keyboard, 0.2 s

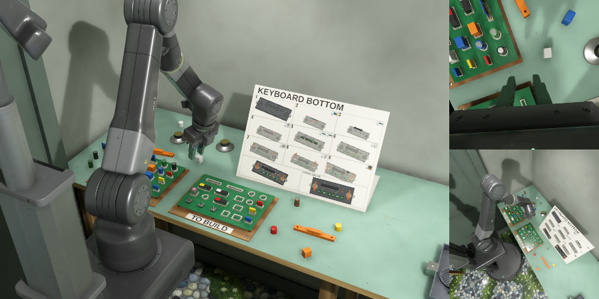R -112 951 1353, -21 96 20, 70 1 72, 29. Base. Camera 1039, -1 57 82, 100 2 0

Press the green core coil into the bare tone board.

> d1 w49 k2 e7 l2
